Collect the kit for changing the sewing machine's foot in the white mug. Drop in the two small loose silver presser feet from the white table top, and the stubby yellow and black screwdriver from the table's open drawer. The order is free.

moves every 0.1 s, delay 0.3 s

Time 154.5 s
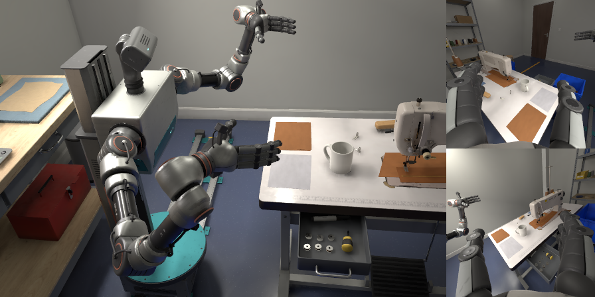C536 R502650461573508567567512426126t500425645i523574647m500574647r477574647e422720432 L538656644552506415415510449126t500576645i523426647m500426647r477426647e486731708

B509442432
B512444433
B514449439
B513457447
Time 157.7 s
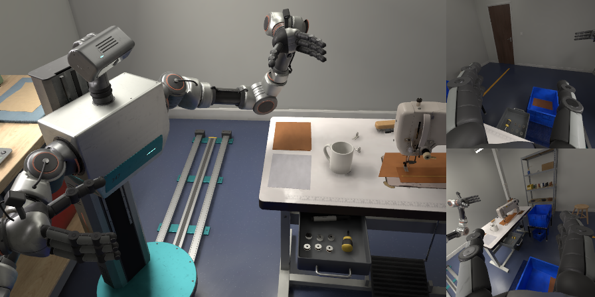C536 R437625379594507534533512406126t500425645i523574647m500574647r477574647e351695383 L541630534515507401402511486126t500576645i523426647m500426647r477426647e519707611

hold
hold
hold
hold
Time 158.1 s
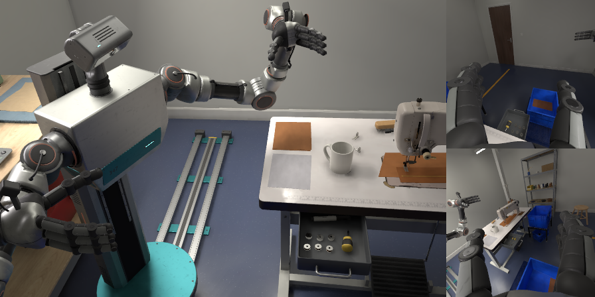C536 R437621379594507534533512406126t500425645i523574647m500574647r477574647e350690383 L540626534515507401402511486126t500576645i523426647m500426647r477426647e518702611

hold
Li500495498r500495498
Li500487494r500487494
Li500481490r500481490
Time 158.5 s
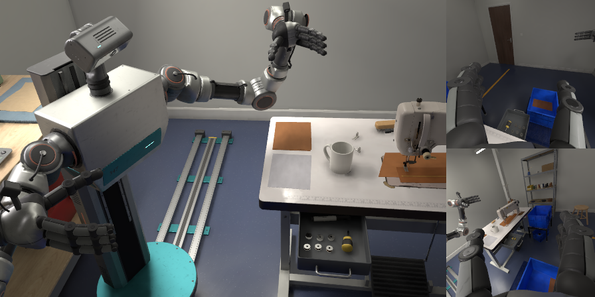C536 R437621379594507534533512406126t500425645i523574647m500574647r477574647e350690383 L541626534515507401402511486126t500576645i523426647m500426647r477426647e518702611

Li500485491r500485491
Li500487491r500487491
Li500488491r500488491
hold
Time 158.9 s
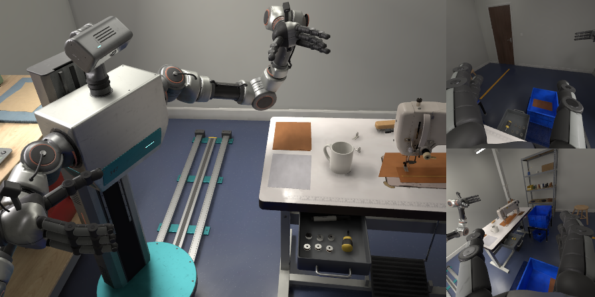C536 R437621379594507534533512406126t500425645i523574647m500574647r477574647e350690383 L541626534515507401402511486126t500576645i523414641m500426647r477414641e518702611

hold
L509508508502499501500t500497500m500503500
L519517516504498501500t500491500m500509500
L525527522506497502500t500488500m500512500
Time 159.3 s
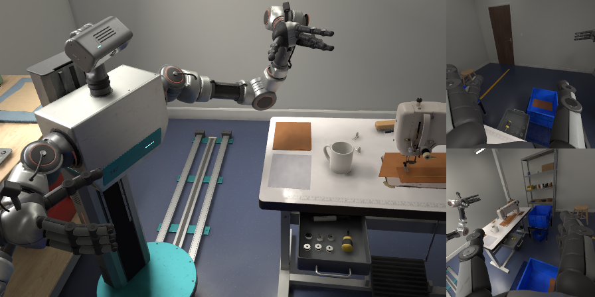C536 R437621379594507534533512406126t500425645i523574647m500574647r477574647e350690383 L541626534515507401402511486126t500576645i523398630m500426647r477398630e518702611

L527535525508496502500t500489500m500511500
L527539526510495503500t500491500m500511500
L527542525512494504500t500493500m500511500
L526543525513494504500t500494500m500511500e488504517
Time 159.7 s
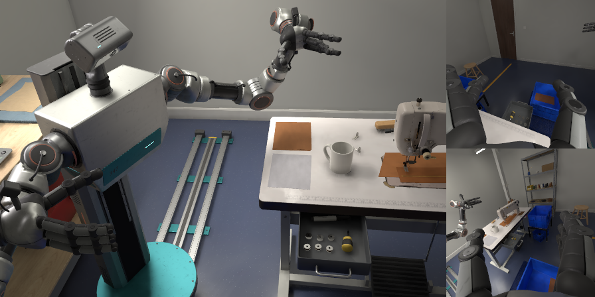C536 R437621379594507534533512406126t500425645i523574647m500574647r477574647e350690383 L548633540517513402402510484115t500568645i523398629m500435647r477398629e515704616

L526544524514493504500t500494499m500511500
L526544523515493504500t500493499m500511500
L524544523515493504500t500492500m500511500
L523544522515493504500t500492500m500512500
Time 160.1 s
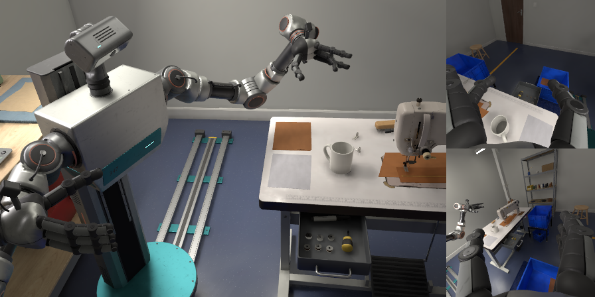C536 R437621379594507534533512406126t500425645i523574647m500574647r477574647e350690383 L562655553525532408403508477090t500558646i523398629m500450647r477398629e509707624

L524545521516492504500t500491500m500512500e493495513
L524546520516492504500t500491500m500510500e495495510
L524546519515492504500t500491500m500505500e496494509
L524546519515492504500t500491500m500504500e497494507
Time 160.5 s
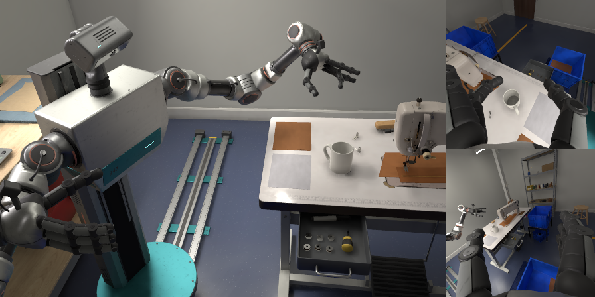C536 R437621379594507534533512406126t500425645i523574647m500574647r477574647e350690383 L573675563531553421406509468069t500550645i523398629m500463647r477398629e505706632

L523546519515493504500t500489500e499494505
L523548517514493504500t500489500e501496502
L523549516514493504500t500493499i500501501m500512497r500501501e502498499
L523548515513494503500t500498500i500500499m500500499r500500499e504500495
